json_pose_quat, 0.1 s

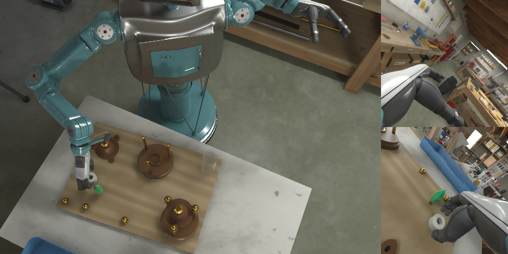R 535 -382 46, 0 0 -100, 95 -31 0, 49, tips 15 15 124, 24 79 125, 6 79 125. L 382 423 499, 96 22 -15, 25 -94 23, 96, tips 15 12 123, 21 -106 124, 4 -106 125. Camera 1025 -99 1437, -41 7 -91, 16 99 0
{"right": {"position": [0.535, -0.382, 0.046], "rotation": [0.001, -0.810, -0.586, 0.000], "gripper": 0.049, "thumb": [0.015, 0.015, 0.124], "index": [0.024, 0.079, 0.125], "middle": [0.006, 0.079, 0.125]}, "left": {"position": [0.382, 0.423, 0.499], "rotation": [0.003, 0.739, 0.171, 0.652], "gripper": 0.096, "thumb": [0.015, 0.012, 0.123], "index": [0.021, -0.106, 0.124], "middle": [0.004, -0.106, 0.125]}}

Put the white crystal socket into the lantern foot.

{"right": {"position": [0.535, -0.382, 0.037], "rotation": [0.001, -0.810, -0.586, -0.001], "gripper": 0.041, "thumb": [0.015, 0.019, 0.124], "index": [0.024, 0.074, 0.125], "middle": [0.006, 0.074, 0.125]}}
